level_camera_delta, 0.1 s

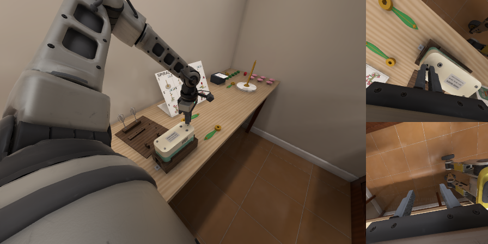R 346 206 -22, 0 100 0, -71 0 -71, 60. L 24 382 433, 0 100 0, -38 0 -92, 8. Base. Head 45 42. Camera 551, 0 67 74, 100 0 0

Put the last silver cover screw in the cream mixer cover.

R500500500 L499502500500500500492 B500500500 E499500
